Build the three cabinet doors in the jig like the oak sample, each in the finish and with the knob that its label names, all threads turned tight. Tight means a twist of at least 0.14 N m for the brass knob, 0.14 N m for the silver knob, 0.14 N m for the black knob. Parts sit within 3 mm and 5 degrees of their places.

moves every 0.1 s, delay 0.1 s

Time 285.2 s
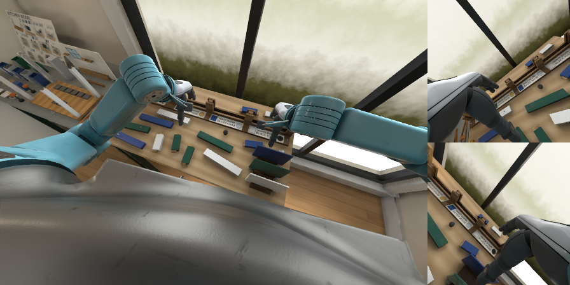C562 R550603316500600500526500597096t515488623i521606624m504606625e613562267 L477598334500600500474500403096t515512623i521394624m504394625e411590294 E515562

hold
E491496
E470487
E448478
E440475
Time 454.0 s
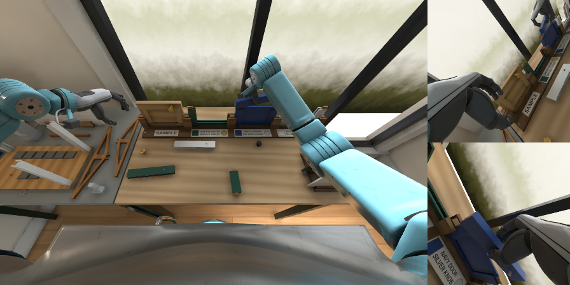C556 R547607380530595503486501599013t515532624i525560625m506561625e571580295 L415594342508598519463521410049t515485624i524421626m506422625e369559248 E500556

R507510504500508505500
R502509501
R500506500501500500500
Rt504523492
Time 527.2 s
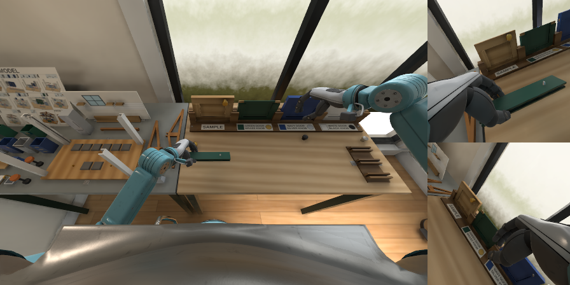C556 R580594345486599510468486594026t515527625i524568625m507567625e624573253 L479637326539592505504504400030t515475624i524430625m507431625e423612237 E500556

R448491516473511519500 L503446527512520511500
R445491517471511520500 L503443528513521512500
R443492518470512521500 L503442527513521512500
R443492517470512521500 L503442527513521511500
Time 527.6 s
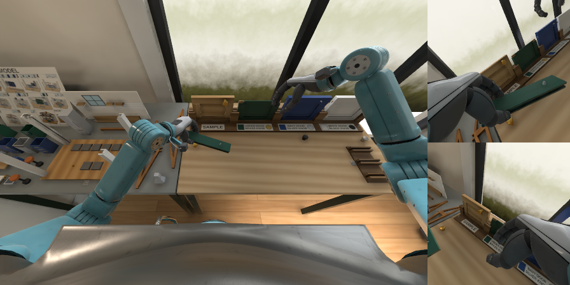C556 R557590350459588476482518597033t515523625i524571625m507571625e610576276 L480615337525596513473520406030t515475624i524431625m507431625e418606256 E500556

R443493516470512521500 L503442527513521511500
R443494516470512521500 L503443527513521511500
R443495515470512521500 L502445526513520511500
R444496513471511521500 L501449524512518510500
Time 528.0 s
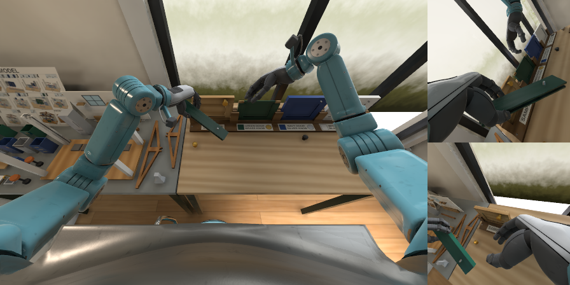C556 R532586356430554453487555583033t515523625i524571625m507571625e591574292 L481590349515596526442529424030t515475624i524431625m507431625e414594277 E500556

R447499509475509518500 L501461518509514508500t505461483
R452502504480506515500 L501474512506510505500
R460506497487502512500 L501487506503505502500
R468508492493499509500
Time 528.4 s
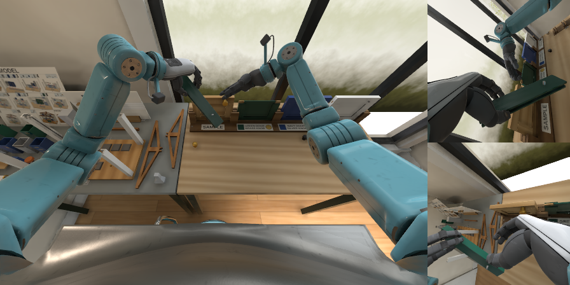C556 R509584359416517449478576562033t515523625i524571625m507571625e573574298 L481576356510593534426530440030t515475624i524430625m507431625e414581289 E500556

R478507492497497505500
R486505495498498503500
R493502498
hold
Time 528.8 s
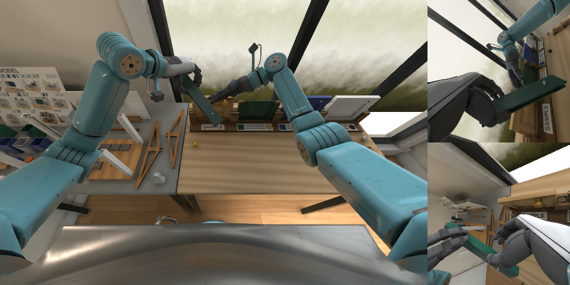C556 R501586356416508446470577557033t515523625i524571625m507571625e567576298 L481575357510593535426531440030t515475624i524430625m507431625e414581290 E500556

R500500499
hold
hold
R496500497
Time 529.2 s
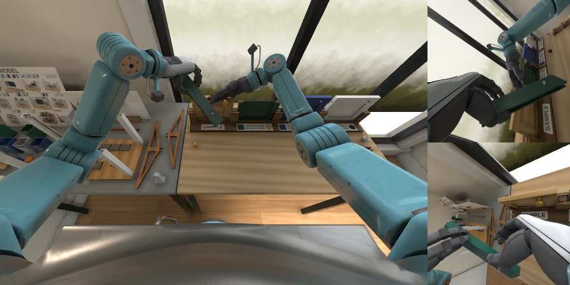C556 R501586356416508446471577557033t515523625i524571625m507571625e567576298 L481575357510593535426531440030t515475624i524430625m507431625e414581290 E500556

R492500493
R487501489501500500500
R484501488t500504500i500497500m500497500
R487501490t500507500i500495500m500495500
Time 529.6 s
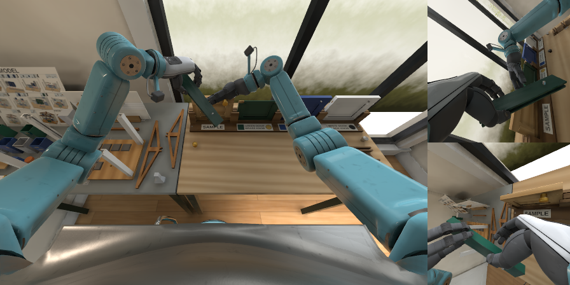C556 R497587352416509446471576557033t515523625i524571625m507571625e566579296 L481575357510593535426531440030t515475624i524430625m507431625e414581290 E500556

R492501494i500495500 Lt506462484i497522492
R496501498t500506500i500495500m500495500
Rt500505500i500495500m500495500
Rt500505500i500495500m500495500
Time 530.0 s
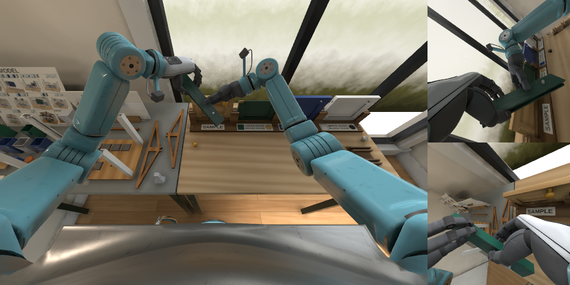C556 R493587350416509446471576557020t515530625i524565625m507565625e565581295 L481575357510593535426531440030t517475624i524430625m507431625e414581289 E500556

Rt500505500i500495500m500495500
Rt500502500i500499500m500499500
Rt501510497i499496499m499496498
Rt501518493i499493497m499493496
Rt502524491i498489496m499489495
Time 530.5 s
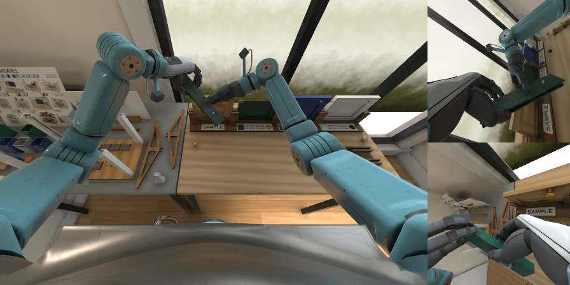C556 R493587350416509446471576557016t515532625i524563626m507563626e565581295 L481575357510593535426531440030t517476624i524430625m507431625e414581289 E500556

Rt502522491
Rt502522492 Lt501479494i498512497m499510496
Lt499500500i500501500m500501500
Ri499489497 Lt500501500i500499500m500499500
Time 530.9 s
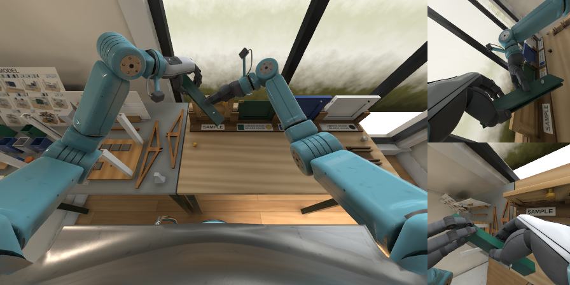C556 R493587350416509446471576558013t515534624i523562625m506562625e565581295 L481576357510593535426531440031t517476624i524430625m507431625e414581289 E500556

L500499500t500501500i500498500m500498500
Lt500501500i500498500m500498500
Lt500501500i500498500m500498500
L500497498t499508500i500492500m500492500
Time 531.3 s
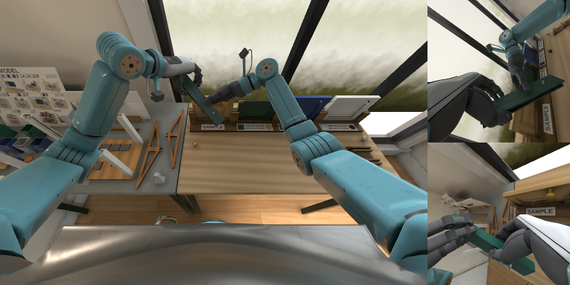C556 R493587350416509446471576557013t515534624i524562626m506562625e565581295 L481575357510593535426531440036t517479624i524427626m507429626e414581290 E500556

L499491496t498508500i500493500m500493500
L498481493t498506500i500496500
L497472489t499501500
R504500502502500498500 L492470487500499500500t499499500
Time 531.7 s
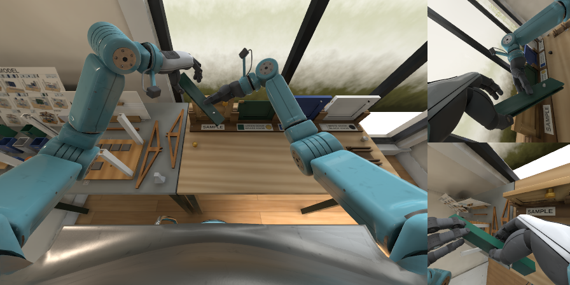C556 R493587350416509446471576557013t515534624i524562626m506562625e565581295 L480570354511593535426531440050t516486624i524421626m507422626e413579291 E500556

R511501506505500494500 L483477487499497500500
R523504513510500489500 L472492489497495499500
R535506521516500483500 L460509491496492498500
R544508527520500479500 L451523493495490498500
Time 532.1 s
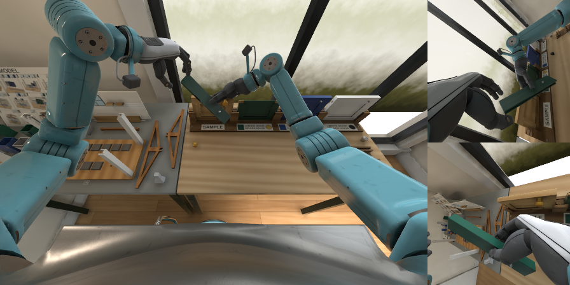C556 R500589354418524448479573565013t515534624i524562626m506562625e568579296 L471563349510594533430530435049t515485624i524422626m507422626e409575291 E500556

R548509530522499478500 L447529494495489498500
R549510531522498479500 L445530494495489498500e470515461
R550511531521496480500i498488496 L446530494495489498500
R549512530520496481500 L446531494495489498500
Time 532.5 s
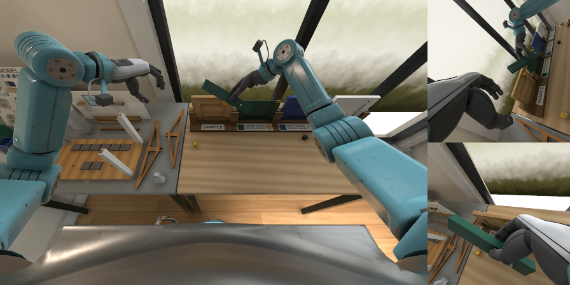C556 R521594367433562460497553585013t515534624i524562626m506562625e576572299 L449575346508596528442527423049t515485624i524422626m507422626e396581277 E500556

R549512530519496481500 L446531494495489498500
R549513530520496481500 L446530494495489498500
R548513530520495482500 L449529495495489498500
R547514528519496482500 L457524496496491499500
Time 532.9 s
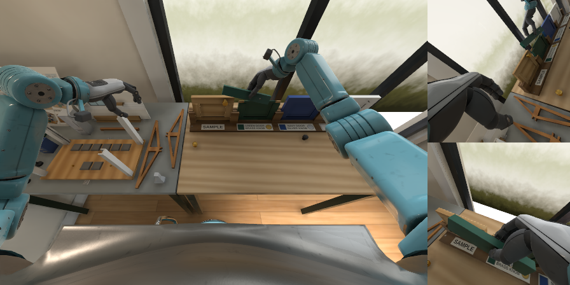C556 R543601381456587478503526596013t515533624i524562626m506562625e582567299 L426587344508597522456523413049t515485624i524422626m507422626e386583259 E500556

R544515526518496483500 L470517497497494499500e496502483
R535517521515497486500 L483510498498496500500
R523518514510498491500 L493504499
R512515508505499495500
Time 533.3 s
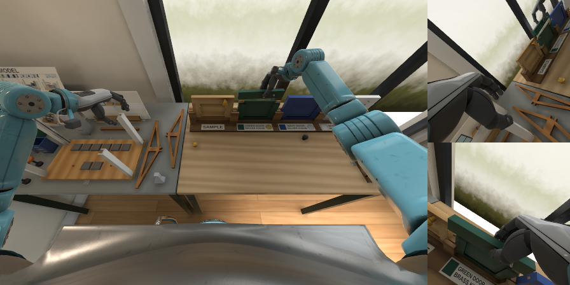C556 R560608392477597497500503600013t515533624i524562626m506562625e586567298 L415594342507598519464521409049t515485624i524422626m507422626e383584251 E500556

R504511503
R500506501
R499503500
R500501500
